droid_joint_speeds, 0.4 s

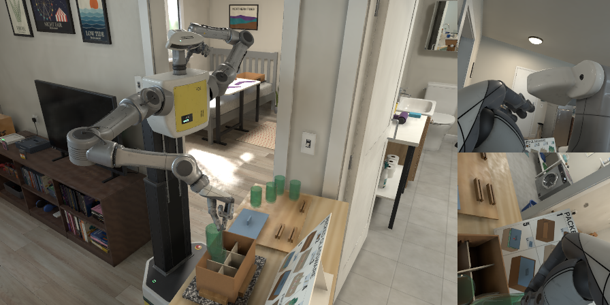R joints 37 80 -48 114 62 -43 -8, 643 -404 251, 29 -26 -92, 62 78 -2, 0, tips 17 43 135, 18 55 136, 7 48 68, -11 47 60. L joints 54 120 74 139 -43 71 -53, 53 91 679, 36 -80 -48, -88 -11 -47, 104, tips 9 10 133, 25 -112 135, 6 -113 135, -11 -113 131. Torso joints 922. Camera 1196 -1059 904, -57 71 -41, 78 63 0

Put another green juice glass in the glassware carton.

[-0.10, -0.01, 0.00, -0.12, -0.10, 0.08, 0.07, 1.00, 0.000, 0.000, 0.000, 0.000, 0.000, 0.000, 0.000, 0.000, 0.000, 0.000, 0.000, 0.000, 0.00, 0.00, 0.00, 0.00, 0.00, 0.00, 0.00, 0.00, 0.000, 0.000, 0.000, 0.000, 0.000, 0.000, 0.000, 0.000, 0.000, 0.000, 0.000, 0.000, 0.000]
